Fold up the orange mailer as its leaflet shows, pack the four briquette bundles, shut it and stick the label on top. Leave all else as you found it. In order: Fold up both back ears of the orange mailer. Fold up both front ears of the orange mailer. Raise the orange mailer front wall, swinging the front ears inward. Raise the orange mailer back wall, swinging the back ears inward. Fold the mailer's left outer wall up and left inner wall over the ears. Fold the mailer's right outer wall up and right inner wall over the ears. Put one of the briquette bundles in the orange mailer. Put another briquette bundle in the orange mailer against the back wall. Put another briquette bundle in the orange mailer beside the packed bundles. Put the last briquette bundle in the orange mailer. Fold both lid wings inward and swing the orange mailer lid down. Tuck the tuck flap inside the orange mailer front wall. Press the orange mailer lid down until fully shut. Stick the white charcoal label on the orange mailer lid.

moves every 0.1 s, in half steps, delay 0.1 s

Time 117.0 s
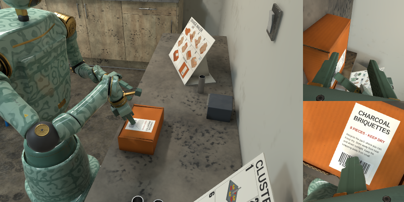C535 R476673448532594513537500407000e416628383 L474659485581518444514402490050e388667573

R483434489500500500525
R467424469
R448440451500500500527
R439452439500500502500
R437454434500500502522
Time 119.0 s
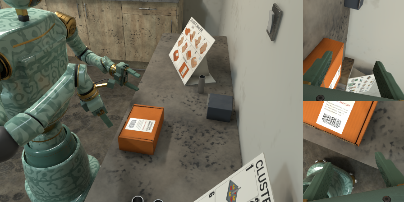C535 R455650427532594513537500407070e399613361 L482656505581518444515402490070e392655592

hold
hold
L498500500
hold
hold
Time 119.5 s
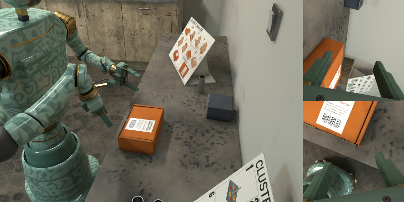C535 R455650427532594513537500407070e399613361 L481656505581518444515402490070e392655592

hold
hold
hold
hold
hold
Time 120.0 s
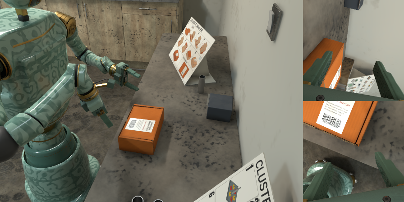C535 R455650427532594513537500407070e399613361 L481656505581518444515402490070e392655592

done
